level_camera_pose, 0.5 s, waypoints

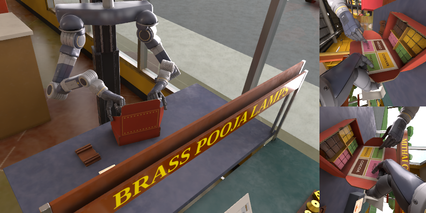R -141 786 940, 23 67 -70, 96 -5 27, 35, tips 13 12 124, 15 79 125, 6 44 74, -10 40 66, -21 39 60. L 51 785 1023, 34 67 -65, 86 6 51, 34, tips 13 -12 124, 15 -79 126, 6 -44 74, -10 -40 66, -22 -39 60. Base. Camera 963, 4 60 80, 100 -7 0
R465697485523567430596495527035t500500500i500500500m500500500r500500500l500500500 L513696506534567435586506551034t500500500i500500500m500500500r500500500l500500500 B500500500

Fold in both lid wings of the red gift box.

R469697490504577436600496502033t504502500i499497500m499500500l501499500 L506697506543577452570505571034t503499500i500499500m500500501l500500499
